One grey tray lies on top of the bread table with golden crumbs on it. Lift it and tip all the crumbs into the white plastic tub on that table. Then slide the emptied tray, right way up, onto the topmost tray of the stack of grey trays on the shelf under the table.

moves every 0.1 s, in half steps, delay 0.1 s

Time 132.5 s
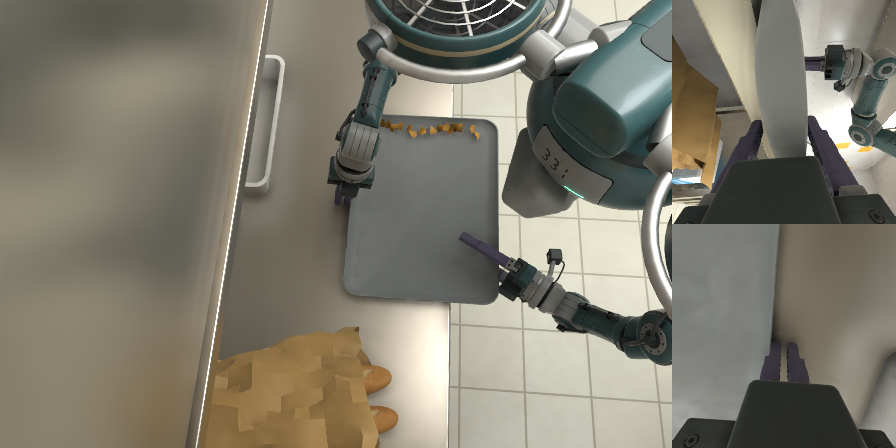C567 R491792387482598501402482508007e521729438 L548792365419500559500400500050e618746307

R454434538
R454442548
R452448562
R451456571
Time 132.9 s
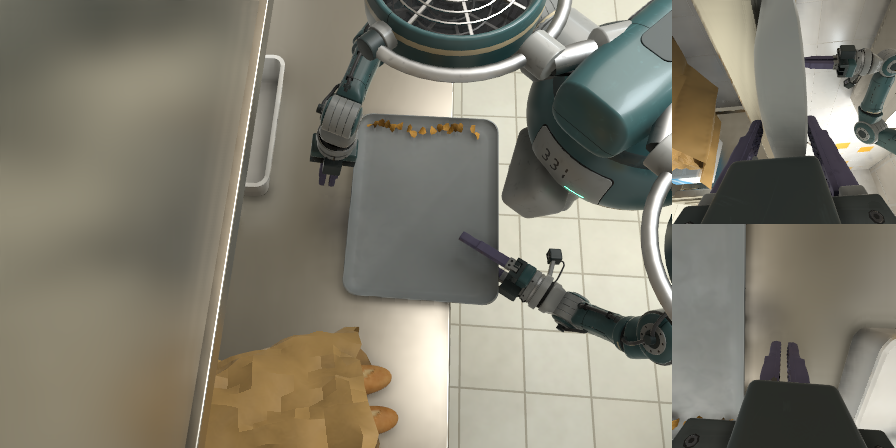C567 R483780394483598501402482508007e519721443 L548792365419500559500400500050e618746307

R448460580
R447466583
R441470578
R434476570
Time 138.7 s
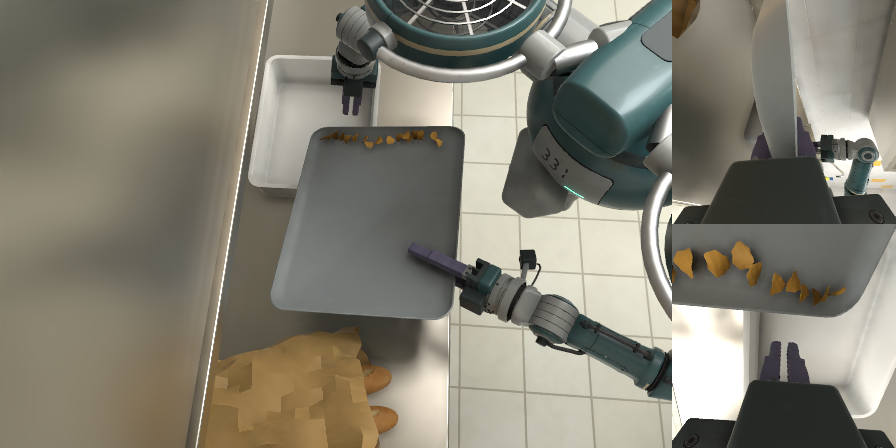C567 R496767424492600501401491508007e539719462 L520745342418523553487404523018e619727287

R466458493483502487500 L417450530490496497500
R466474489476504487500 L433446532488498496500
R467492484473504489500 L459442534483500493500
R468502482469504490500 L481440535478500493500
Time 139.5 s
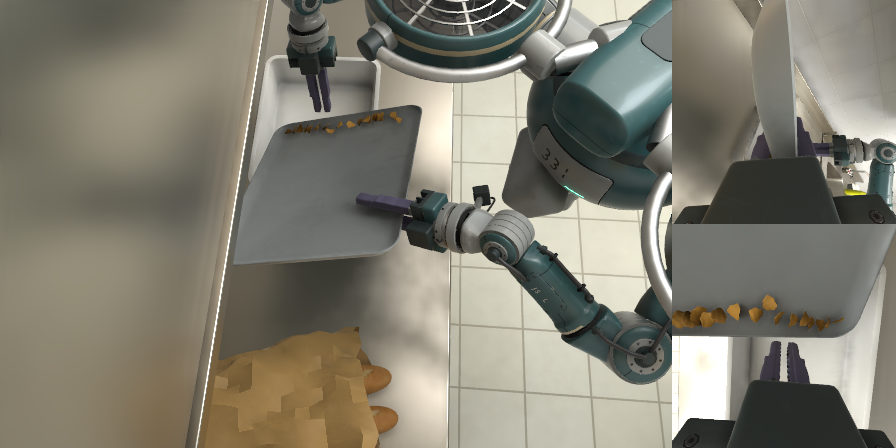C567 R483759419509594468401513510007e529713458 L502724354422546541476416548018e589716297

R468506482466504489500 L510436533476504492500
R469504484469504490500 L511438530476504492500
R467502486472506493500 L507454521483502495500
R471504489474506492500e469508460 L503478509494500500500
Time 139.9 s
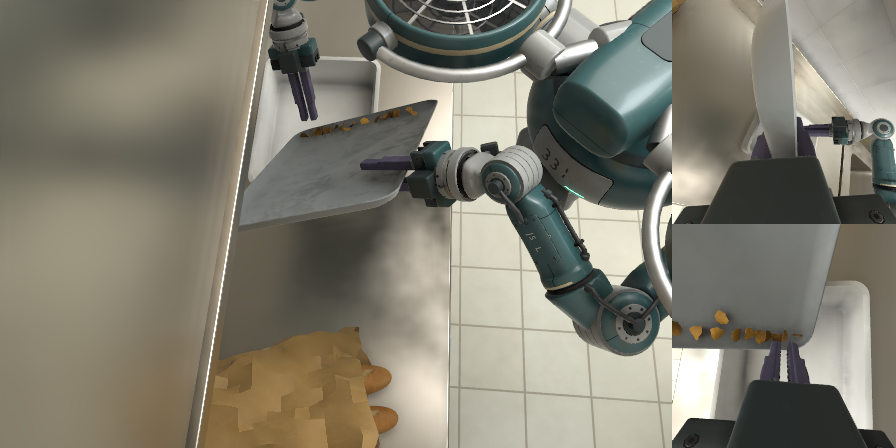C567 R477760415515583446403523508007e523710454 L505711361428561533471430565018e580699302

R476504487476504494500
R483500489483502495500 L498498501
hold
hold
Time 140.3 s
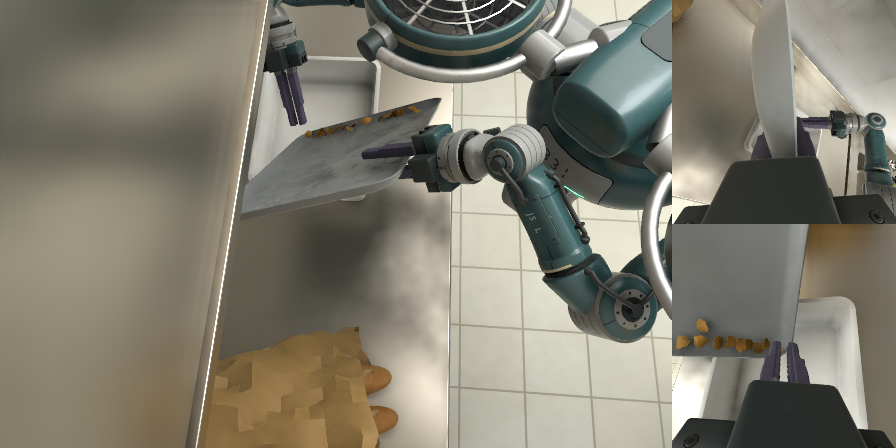C567 R472761413517572433405529507007e517712446 L505709363428562531470432567018e578696304

hold
hold
hold
hold
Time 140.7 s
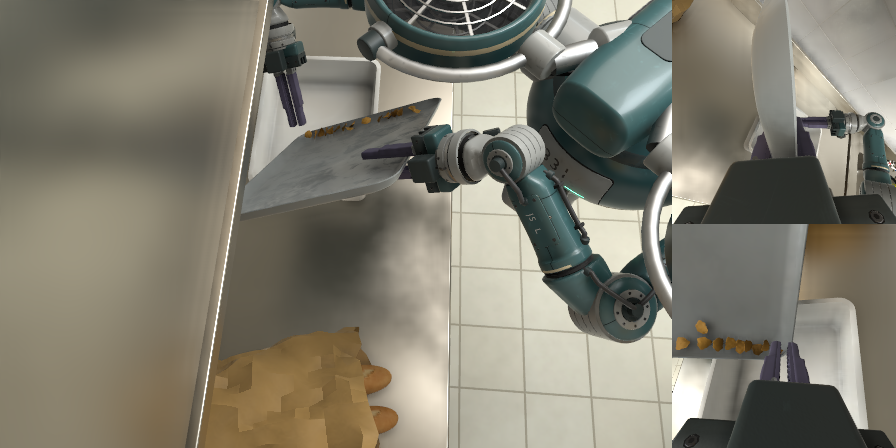C567 R472761413518572432405530507007e516712445 L505709362428562531470432567018e578696304

hold
hold
hold
hold
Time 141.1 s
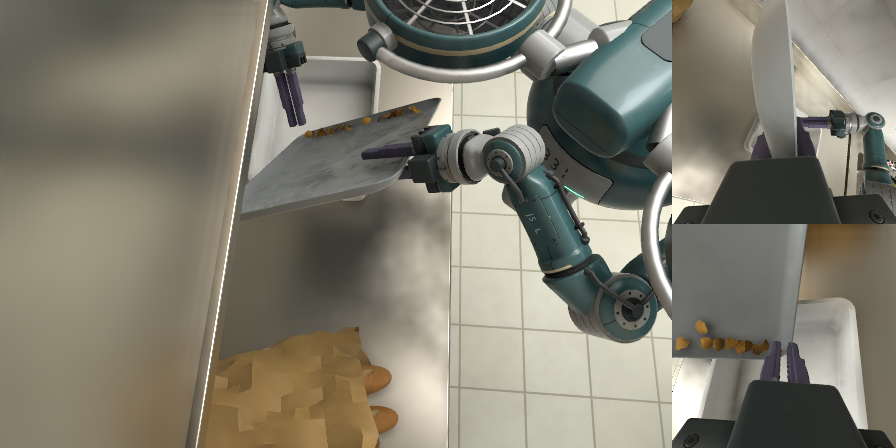C567 R472761413518572433405530507007e516712445 L505709362428562531470432567018e578696304

hold
hold
hold
hold
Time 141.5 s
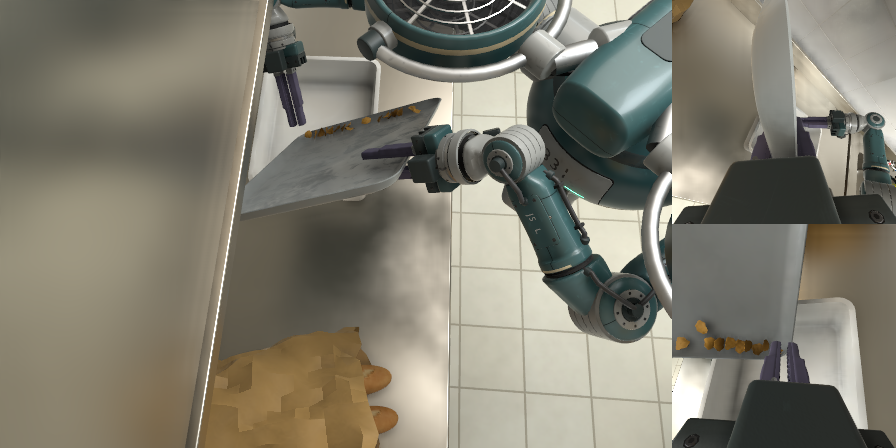C567 R472761413517572433405530507007e516712445 L505709362428562531470432567018e578696304

hold
hold
hold
hold
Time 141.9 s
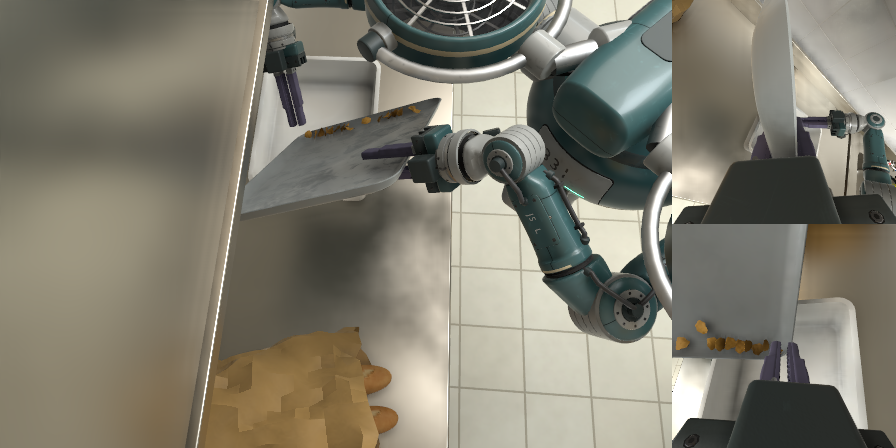C567 R472761413517572433405530507007e516712445 L505709362428562531470432567018e578696304

hold
hold
hold
hold
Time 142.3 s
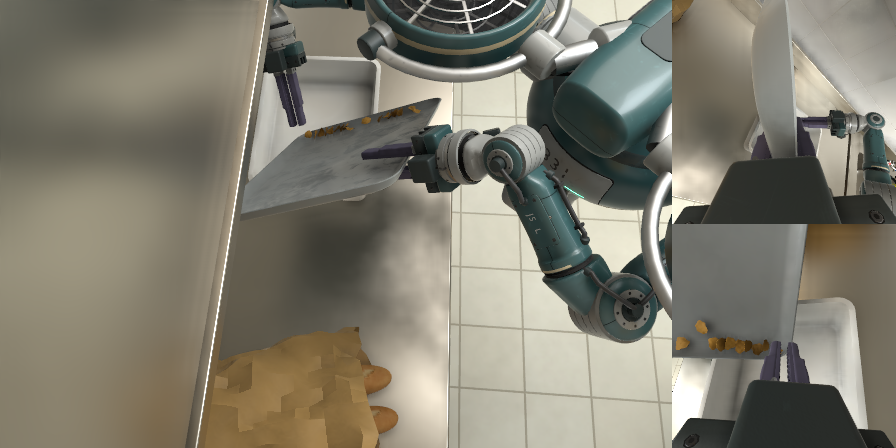C567 R472761413517572433405530507007e516712445 L505709362428562531470432567018e578696304

hold
hold
hold
hold
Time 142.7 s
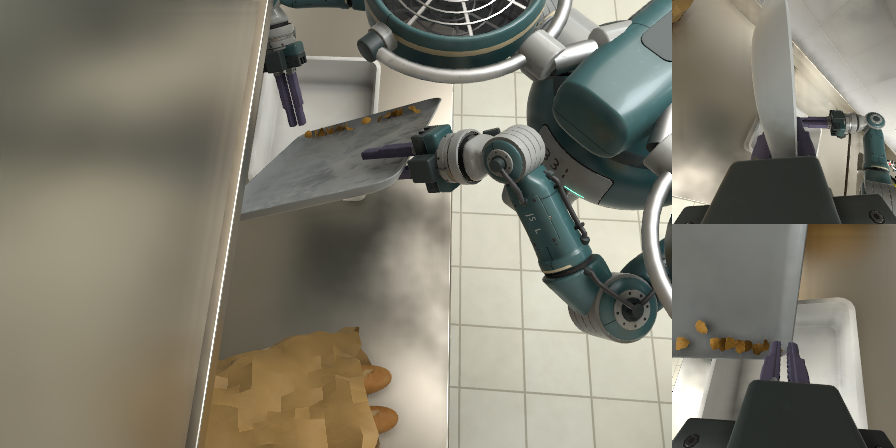C567 R472761413517572433405530507007e516712445 L505709362428562531470432567018e578696304

hold
hold
hold
hold
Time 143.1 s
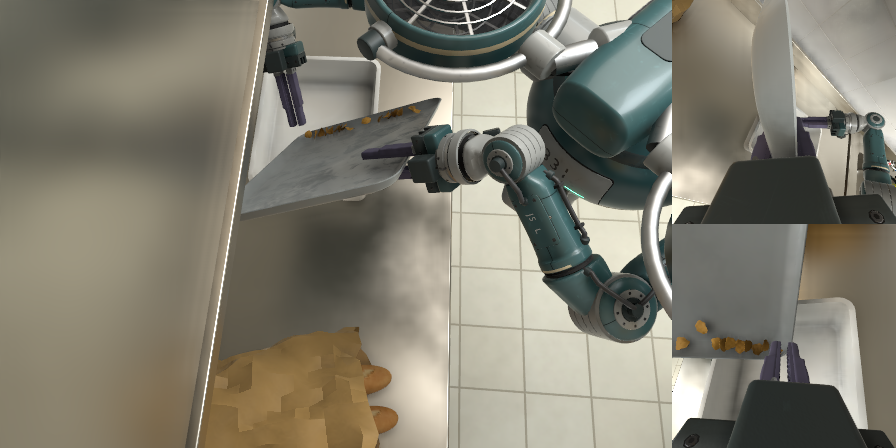C567 R472761413517572433405530507007e516712445 L505709362428562531470432567018e578696304

hold
hold
hold
hold
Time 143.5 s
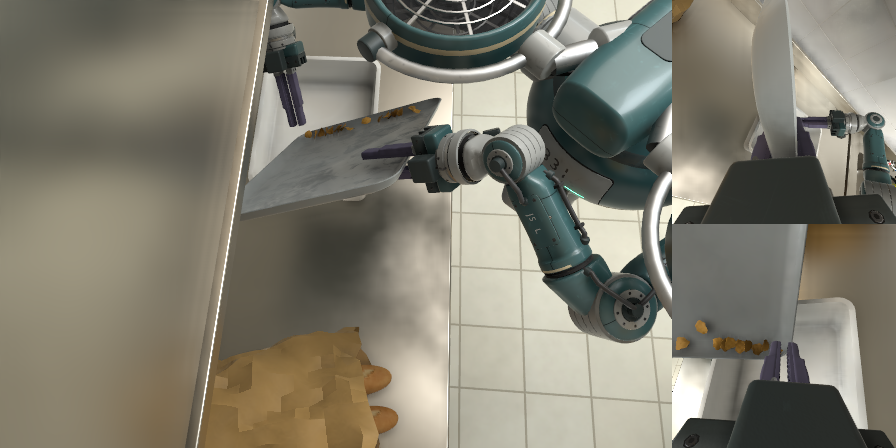C567 R472761413517572433405530507007e516712445 L505709362428562531470432567018e578696304

hold
hold
hold
hold
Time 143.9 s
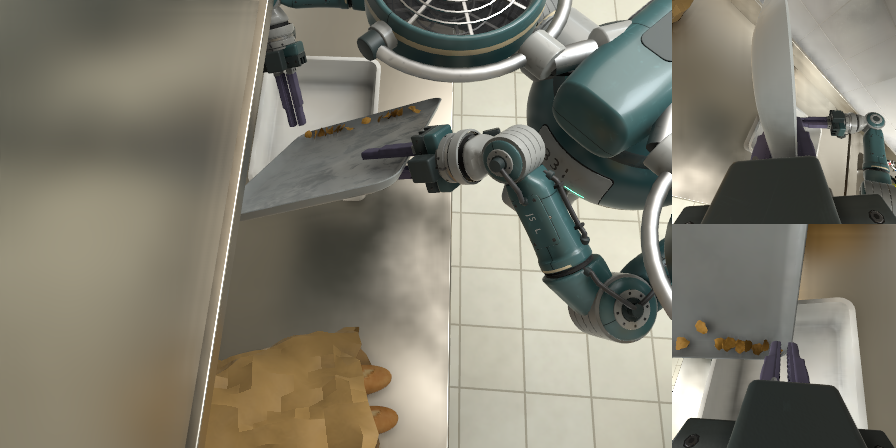C567 R472761413517572433405530507007e516712445 L505709362428562531470432567018e578696304

hold
hold
hold
hold
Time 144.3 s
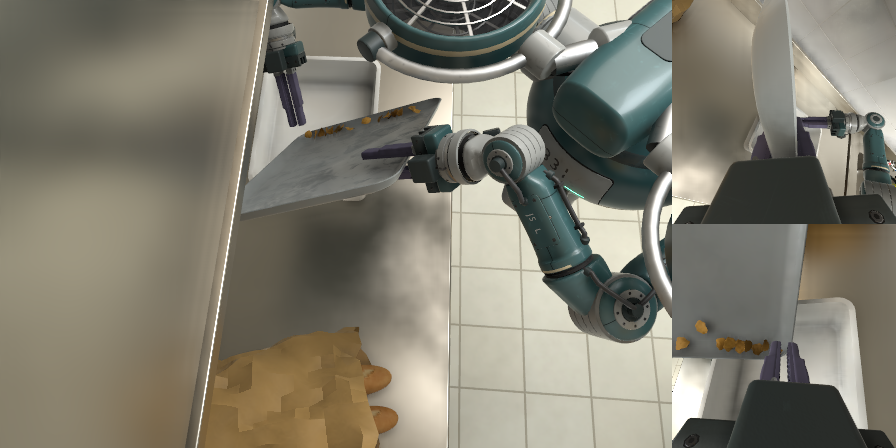C567 R472761413517572433405530507007e516712445 L505709362428562531470432567018e578696304

hold
hold
hold
hold
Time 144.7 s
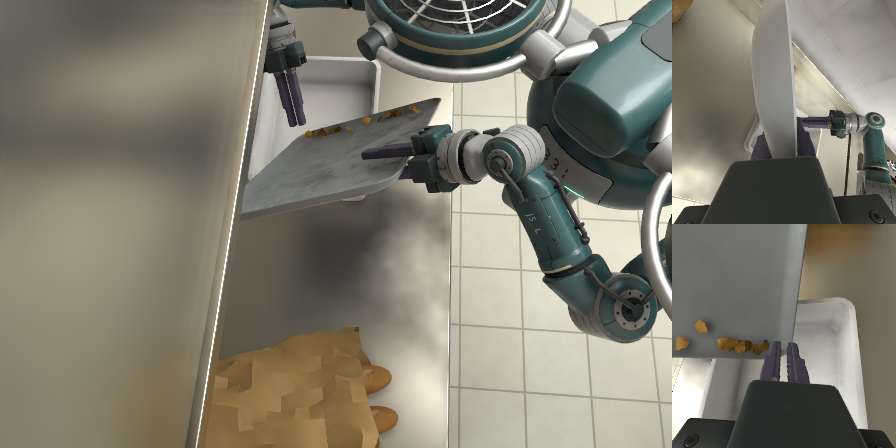C567 R472761413517572433405530507007e516712445 L505709362428562531470432567018e578696304

hold
hold
hold
hold
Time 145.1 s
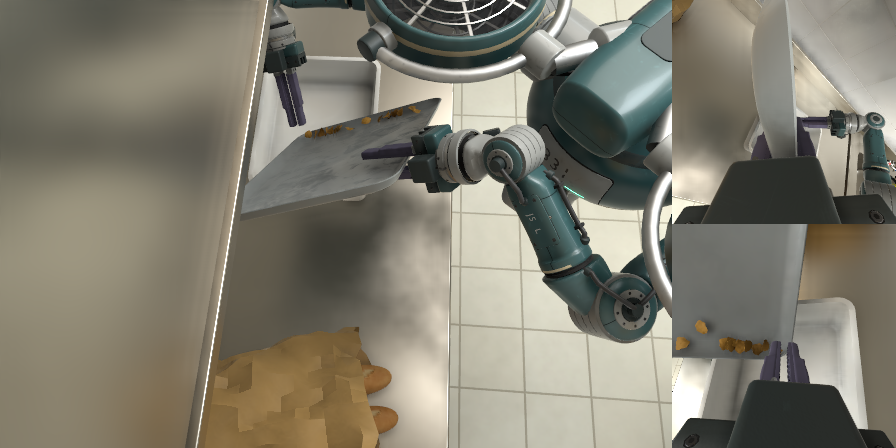C567 R472761413517572433405530507007e516712445 L505709362428562531470432567018e578696304

hold
hold
hold
hold
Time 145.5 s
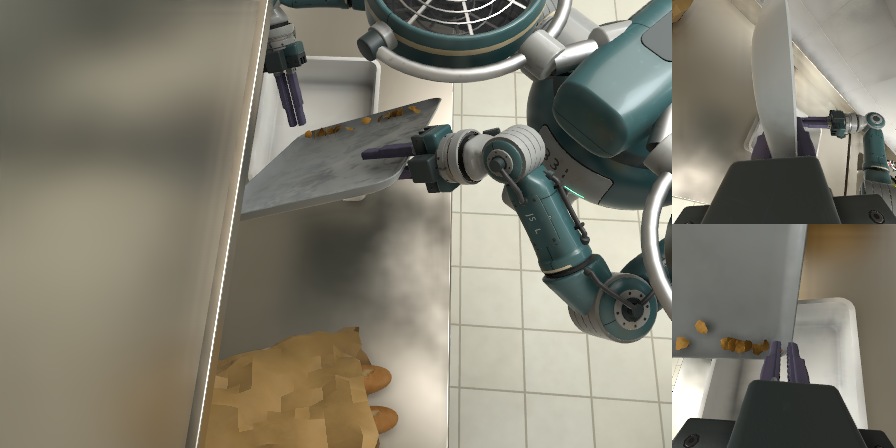C567 R472761413517572433405530507007e516712445 L505709362428562531470432567018e578696304

hold
hold
hold
hold
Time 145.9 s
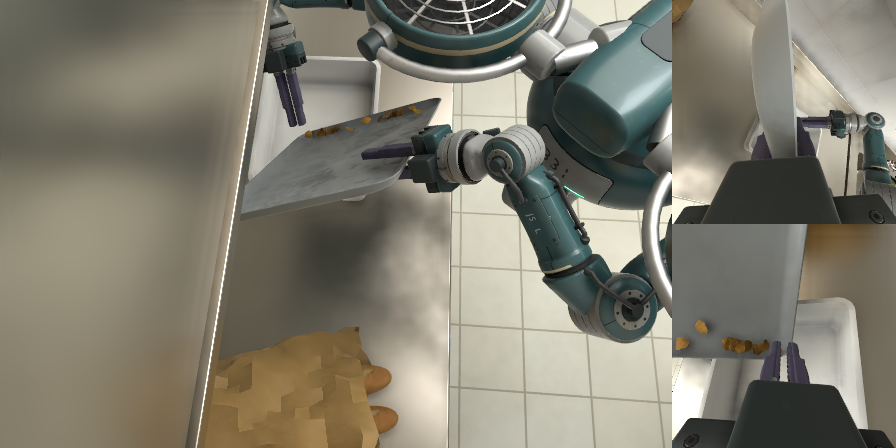C567 R472761413517572433405530507007e516712445 L505709362428562531470432567018e578696304

hold
hold
hold
hold
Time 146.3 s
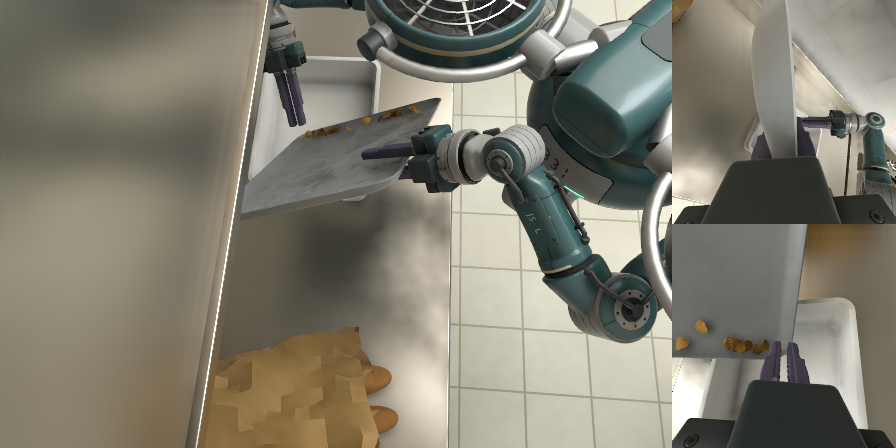C567 R472761413517572433405530507007e516712445 L505709362428562531470432567018e578696304

hold
hold
hold
hold
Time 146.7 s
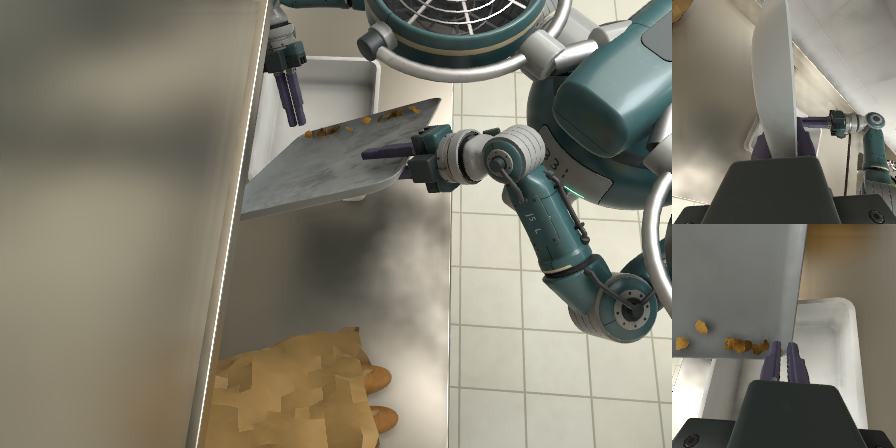C567 R472761413517572433405530507007e516712445 L505709362428562531470432567018e578696304

hold
hold
hold
hold
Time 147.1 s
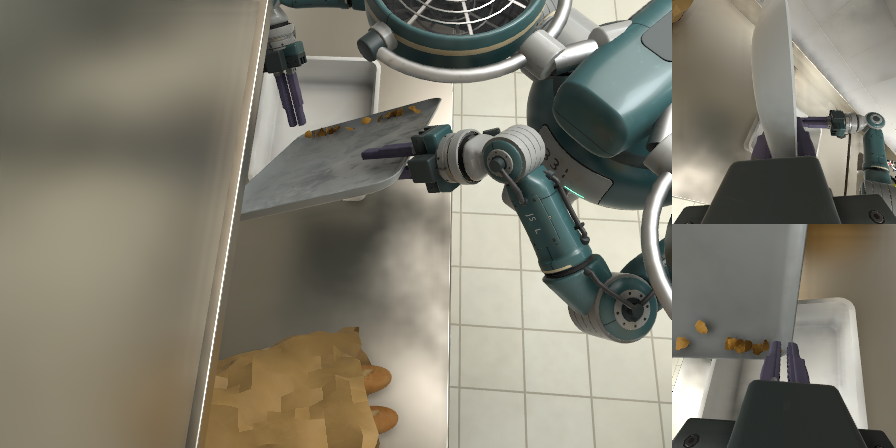C567 R472761413517572433405530507007e516712445 L505709362428562531470432567018e578696304

hold
hold
R500506477503500501500 L496506499503496501500
R505514454503502503500 L490514497503494501500
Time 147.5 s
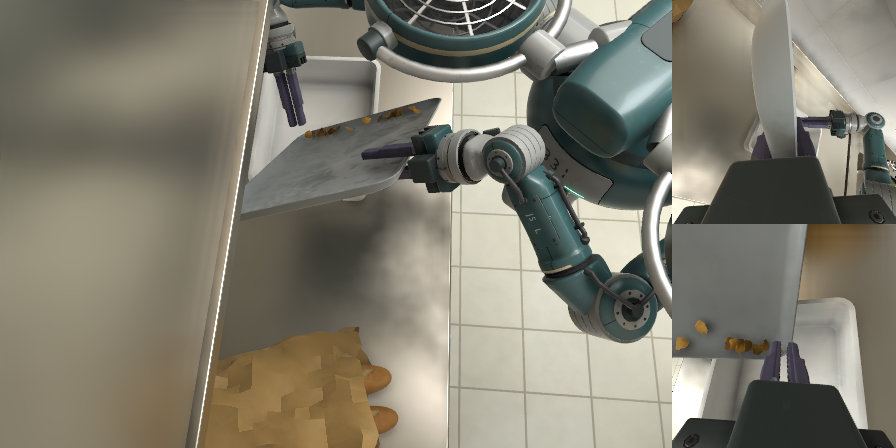C567 R472761413517572433405530507007e516712445 L505709362428562531470432567018e578696304

R513524448
R517532460 L497502499
R514534486 L500498500501500504500
R511528513
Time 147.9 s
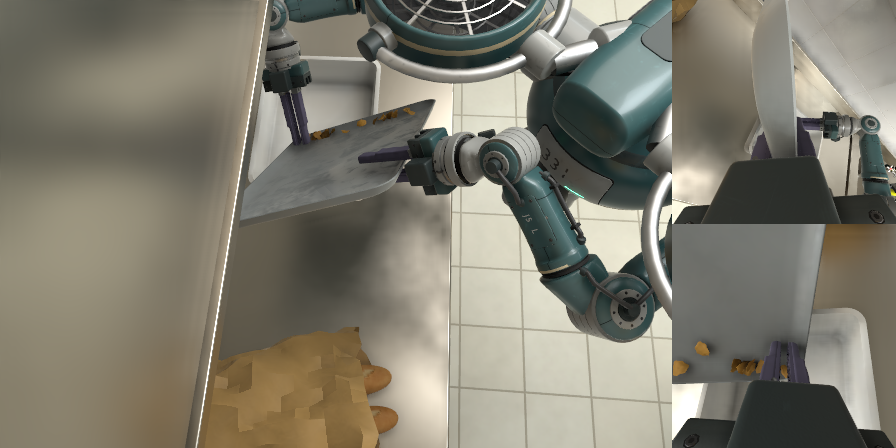C567 R474765404516573434404528508007e520715448 L504711362427562529468432566018e578697305

R507518525 L499494503506500506500
R504510522
R502506523
R501506525
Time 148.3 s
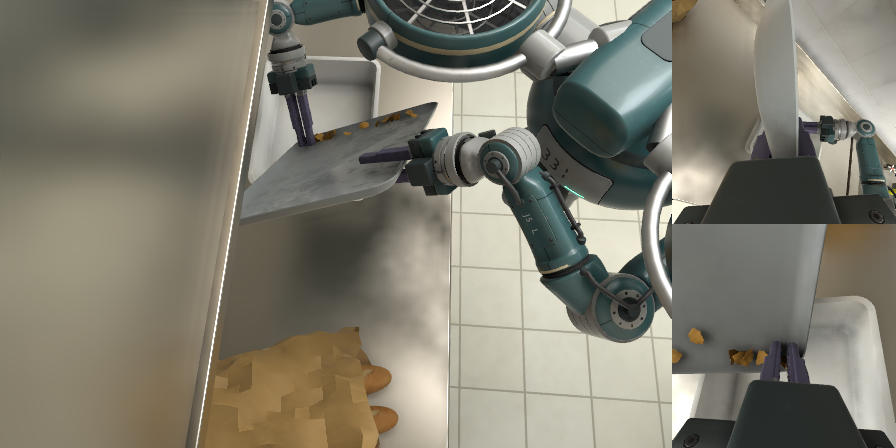C567 R476769407516573433404528508007e521716449 L504711362427562529468432566018e578697304

R499504526 L497498499504498505500
R499506526 L499496498
R502508523
R503508520
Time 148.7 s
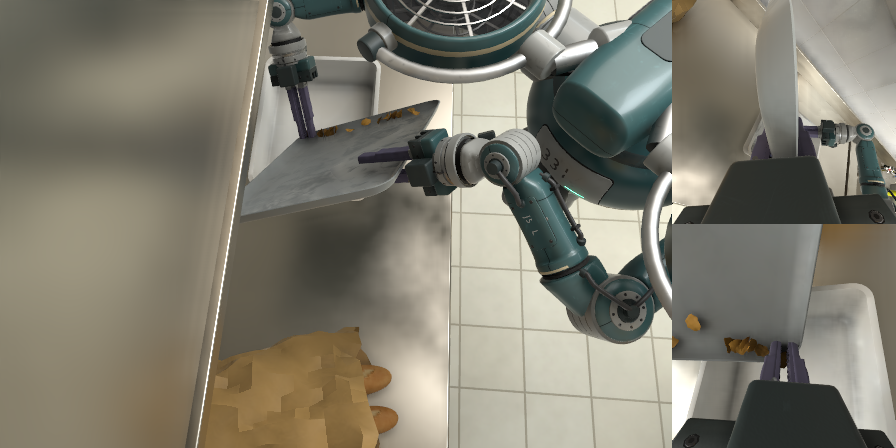C567 R476770412516572433404528508007e521716449 L504711362426561529469431565018e578698304

R498496518
R490480512 L497498499
R488468490503498501500 L492500496
R492460467503496501500 L488504496505498502500
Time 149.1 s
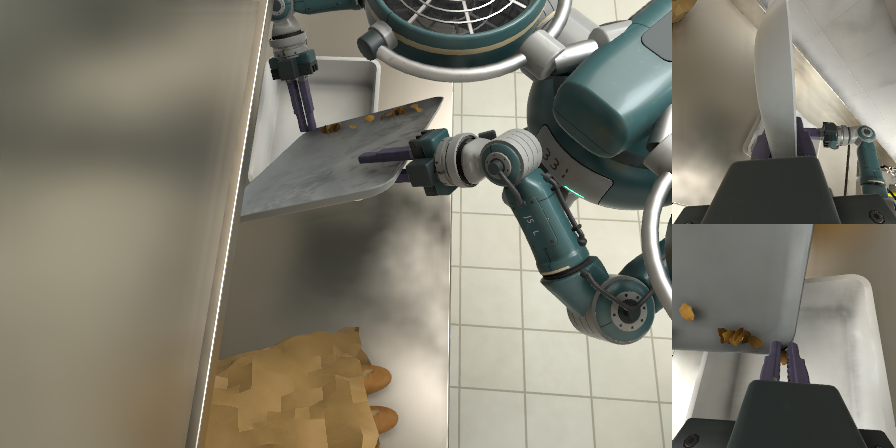C567 R476769415516573433404528508007e520715449 L504711362426561530469431565018e578698304

R496458453503496501500 L485506495
R497462450503496501500 L487508494505498502500
R505490454 L492504494503500503500
R512520462
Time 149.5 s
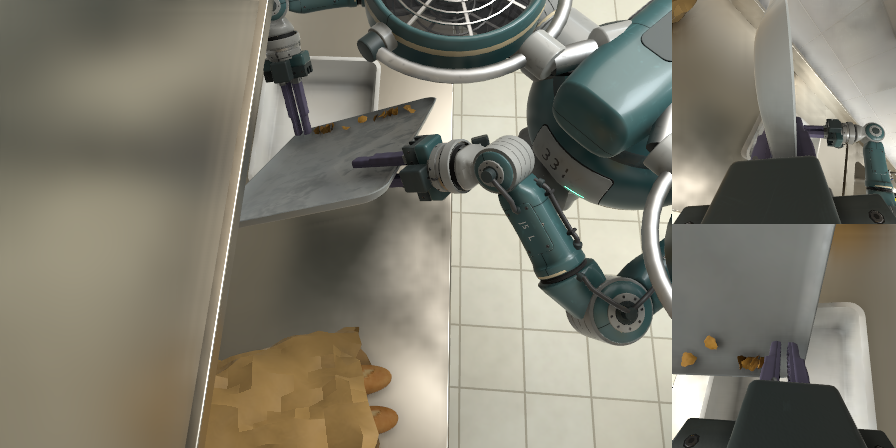C567 R475761407517574436404527506007e520713449 L501712361425560530469429563018e578700304

R515534488
R510528516
R506520528
R505512526
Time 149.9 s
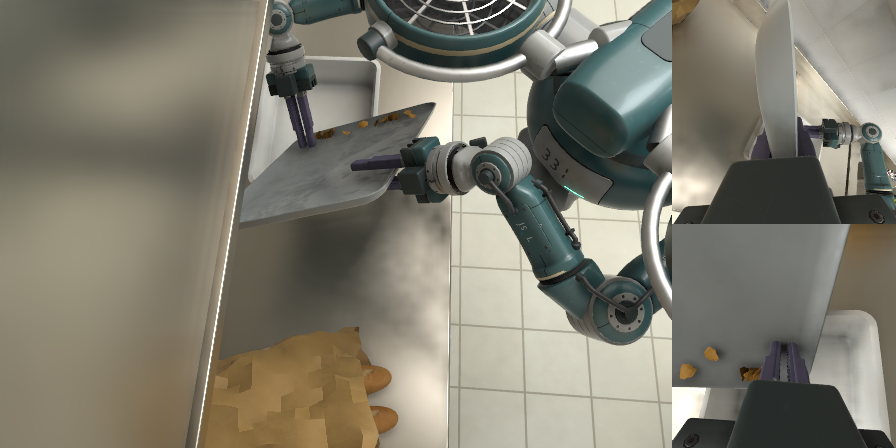C567 R477766404517574435404527506007e521715450 L501713361426560529469430564018e578699304

R502506523
R501504525
R500502523
R500502523
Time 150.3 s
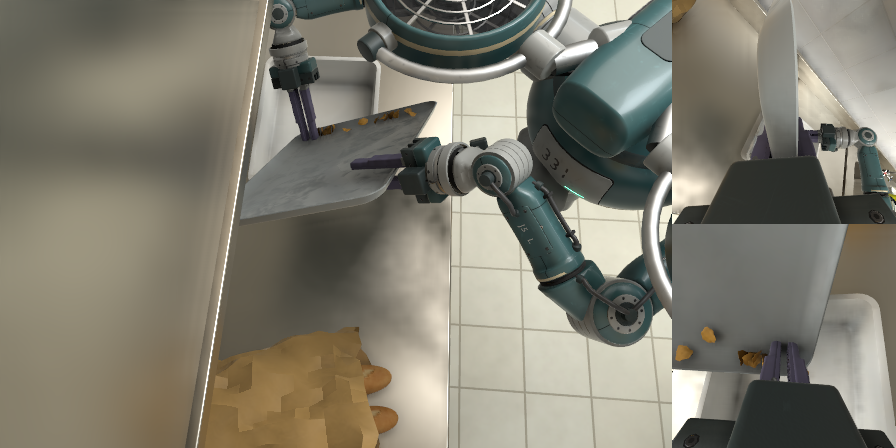C567 R477767409517574435404527506007e522715451 L501713361425559530469429563018e579700304

R501506521
R501506521
R498494518
R493482515
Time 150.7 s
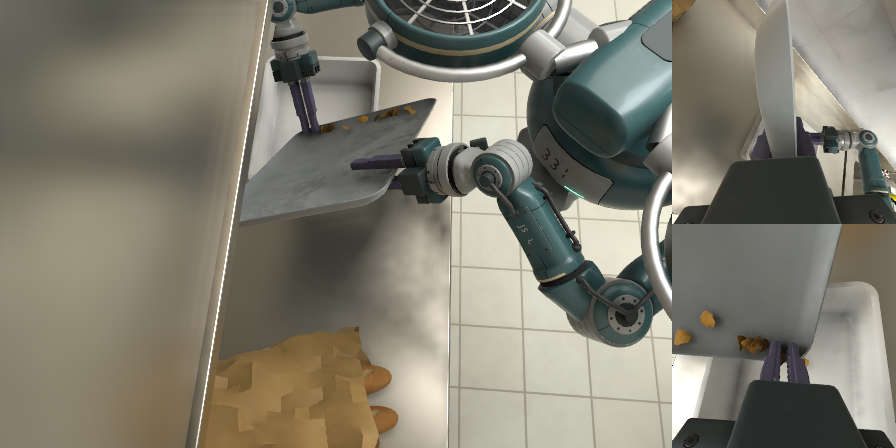C567 R478768414517574435404527506007e522714452 L501713361425559530469429563018e579700304

R493482509
hold
hold
hold
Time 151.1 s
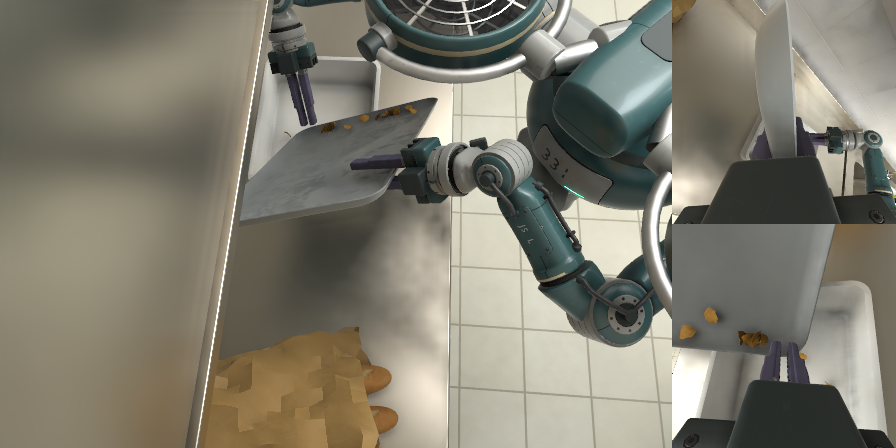C567 R477766416517574435404527506007e521713451 L501713361425559530469429563018e579700304

L498498501
hold
hold
hold
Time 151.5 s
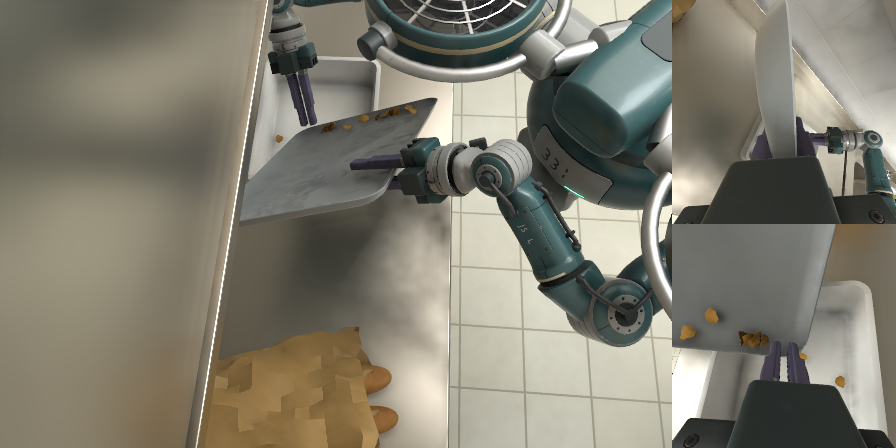C567 R477766416517574436404527506007e521713451 L501713361425559530469429563018e579700304

R496490476508496493500 L497512480510496503500
R492478454515492488500 L491526458517490505500
R487468441519490487500 L489536445521488505500
R489468445520490484500 L489536446520488503500
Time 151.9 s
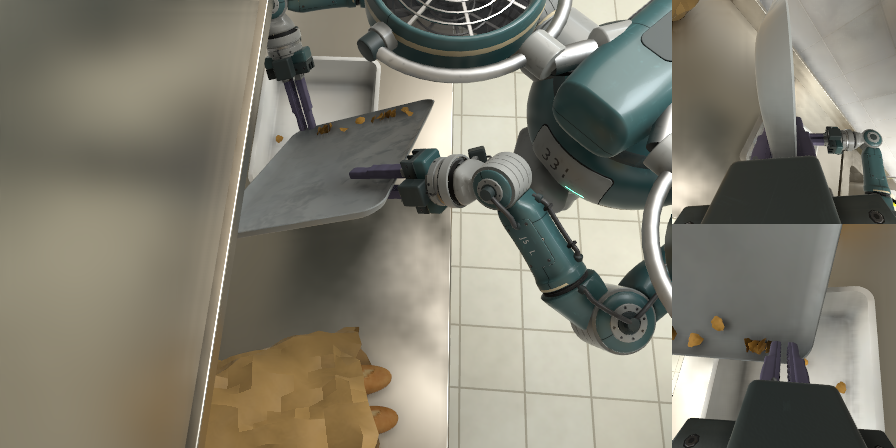C567 R476764411522577440405531504007e518713448 L500716357423556531469425558018e581704301

R494484447517492488500 L493530458516492503500
R505514454 L496514478
R516536479
R515532512
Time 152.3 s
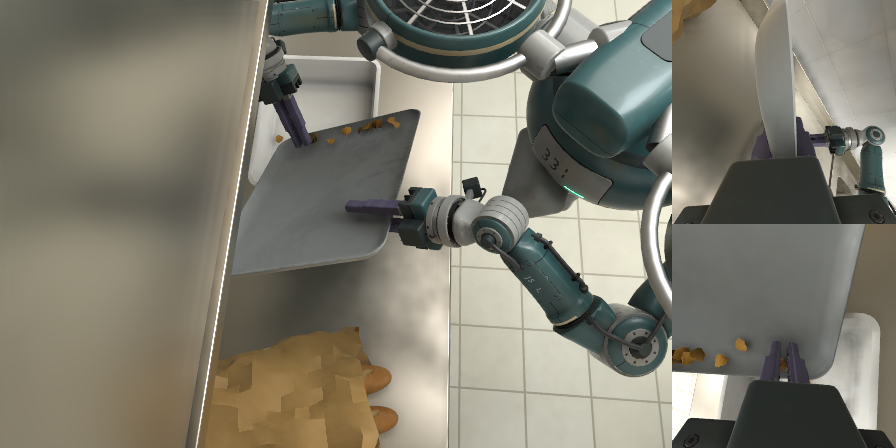C567 R475761401531581450408538503007e512713437 L499722348421552532467419549018e587712297

R507518531
R503506531
R501500525 L499496498503498503500
R498494524 L499498498
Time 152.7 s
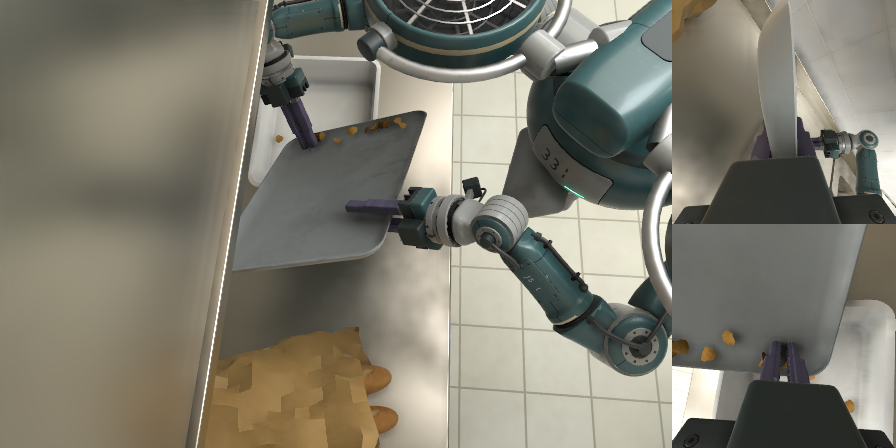C567 R478766405531581450407538503007e514715440 L499722349421552532467420549018e586711298

R499496526
R500498523
R502504523
R503506520
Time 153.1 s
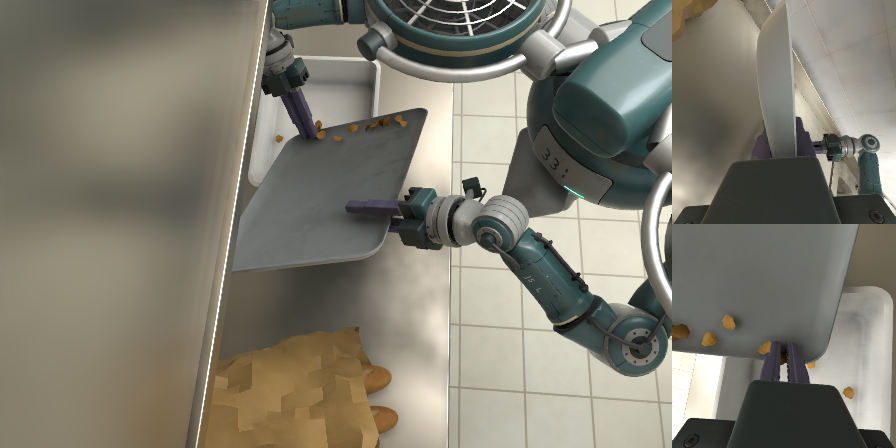C567 R478765410531581450407538503007e514714441 L499722348421552532466419549018e586711297

R500498519
R494482513
R490478508
R494486502
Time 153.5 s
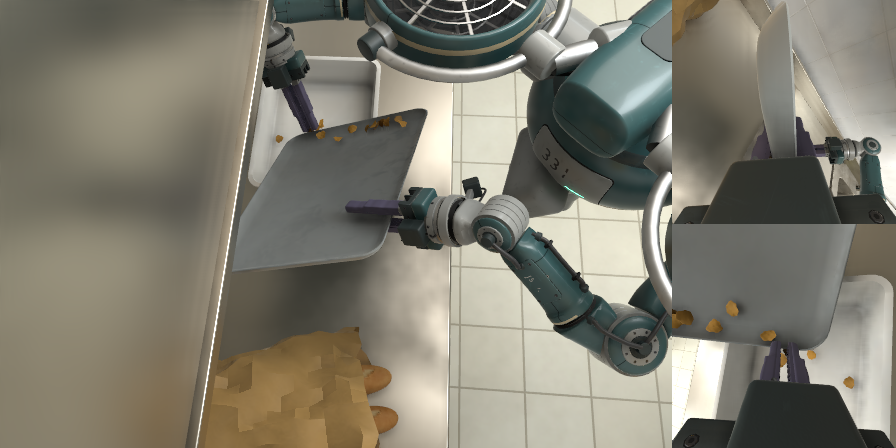C567 R477765413531581450407538503007e514712442 L499722348420552531466419549018e586711298

hold
hold
R498500501
hold
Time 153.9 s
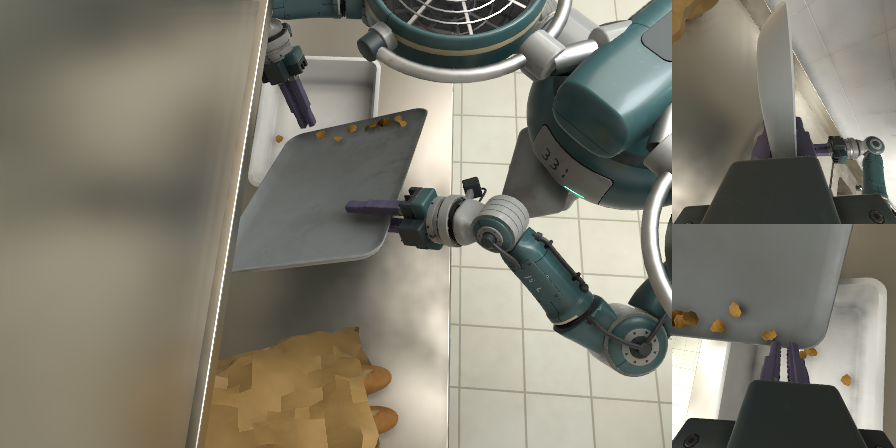C567 R477763414531581450407538503007e513712441 L499722348421552531466419549018e586711298

hold
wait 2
L498496501
hold
hold
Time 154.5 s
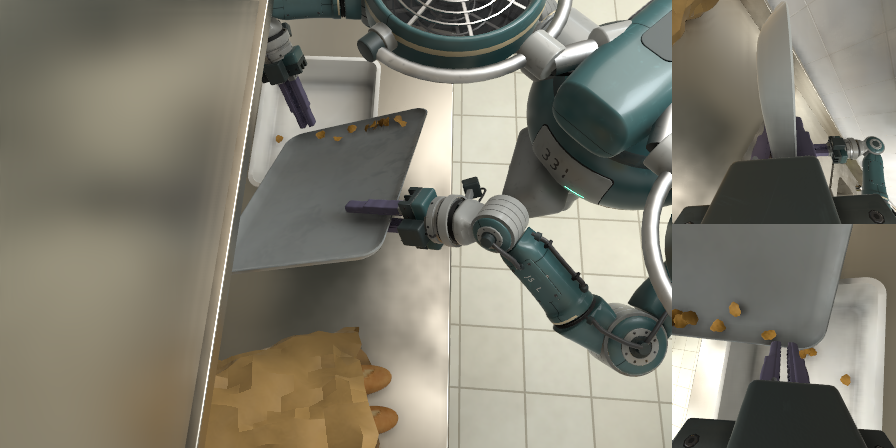C567 R477763414531581450407538503007e513712441 L498721348421552531466419549018e586711298

hold
R494486464502500499500 L497498497502496506504
R490476431 L494498494501494510500
R499498432
R510528458 L499498498
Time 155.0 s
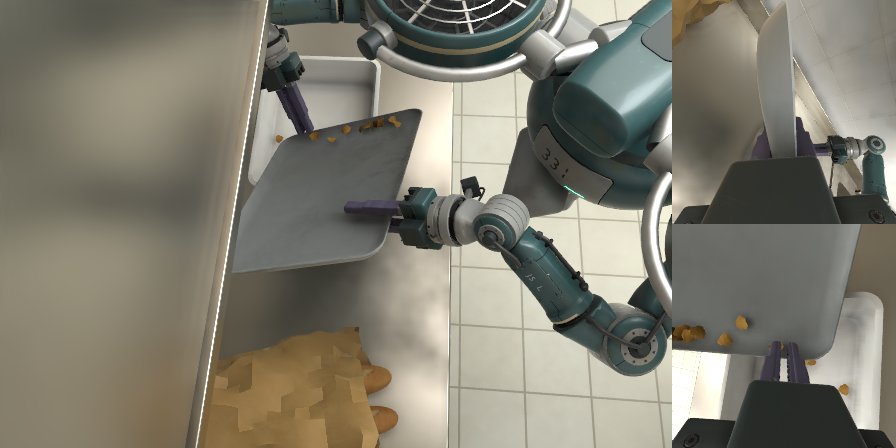C567 R476761407531581451408538503007e512712439 L498721348418550529468418548018e587713298

R513534489 L500498500503500501500
R507520508
R502508523
R501502525 L500494500
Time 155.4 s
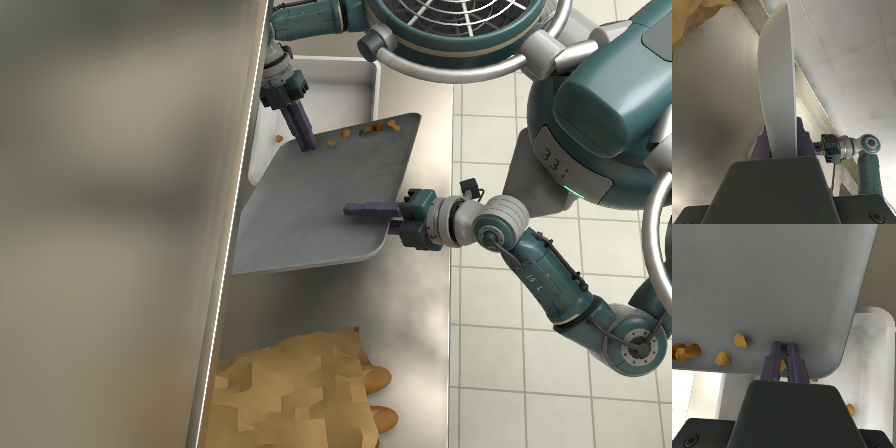C567 R478765403532581451408538503007e514715439 L498722347418550529467419549018e587712298

R501496525
R499494526
R500498523
R502502523
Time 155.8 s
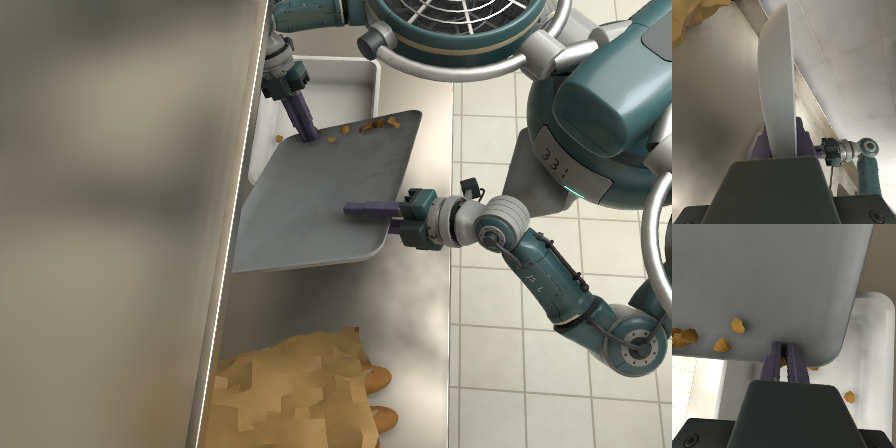C567 R478765408531581450408538503007e514714441 L498721348418549529468418548018e587713298

R504504522
R501504521
R495490515
R491478510
